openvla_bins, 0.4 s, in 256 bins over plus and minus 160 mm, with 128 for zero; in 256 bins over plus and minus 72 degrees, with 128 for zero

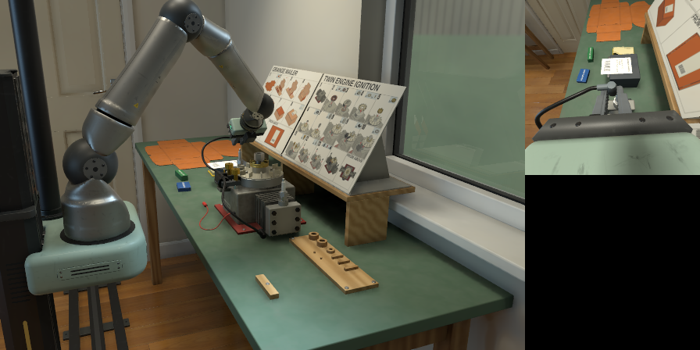R -80 -110 1552, -33 38 86, 91 -12 41, 15. Base. Camera 539, 0 -96 -29

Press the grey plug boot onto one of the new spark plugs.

133 138 133 131 132 130 16 128 128 128
